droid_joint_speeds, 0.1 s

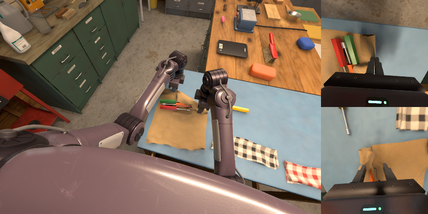R joints 14 -8 -14 99 -15 -112 -61, 499 -82 963, 7 -1 -100, -100 0 -7, 50. L joints 34 -10 -10 65 -14 -99 -62, 601 71 921, 1 0 -100, 100 1 1, 3. Torso joints 821. Base. Camera 122 18 1517, 50 14 -86, 27 -96 0

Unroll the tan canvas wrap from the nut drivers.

[0.00, 0.00, 0.00, 0.00, 0.00, 0.00, 0.00, 0.54, 0.24, -0.02, 0.05, -0.42, 0.01, 0.13, -0.05, 0.96, 0.000, 0.000, 0.000, 0.00]
